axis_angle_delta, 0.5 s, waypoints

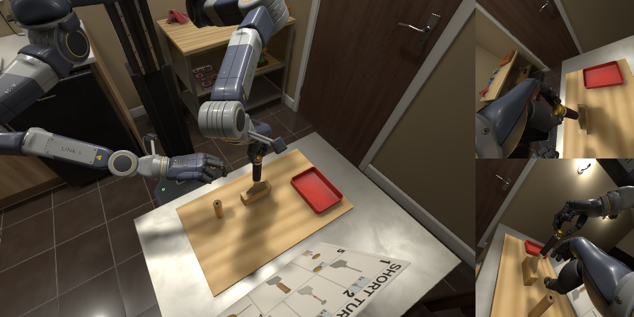R 488 9 973, 24 52 -82, 34 74 57, 43, tips 15 18 124, 24 76 125, 6 76 125, -10 40 66, -21 39 60. L 533 124 1040, 0 0 -100, 47 -88 0, 21, tips 15 -28 124, 25 -63 126, 7 -65 125, -10 -43 56, -22 -42 51. Base. Camera 858 -103 1521, -56 28 -78, 49 87 -4

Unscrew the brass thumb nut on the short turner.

right position: 0.0 0.0 0.0; gripper: 4.4; thumb: 0.0 0.0 0.0; index: 0.0 0.0 0.0; middle: 0.0 0.0 0.0; ring: 0.0 0.0 -0.1; little: 0.0 0.0 0.1
left position: 0.0 0.0 0.0; rotation: 0.00 0.01 -1.00 13.4; gripper: 3.6; thumb: 0.0 0.8 0.0; index: 0.0 -1.2 0.0; middle: 0.0 -0.8 0.0; ring: 0.0 0.1 0.2; little: 0.0 0.1 0.2
base: 0.0 0.0 0.0
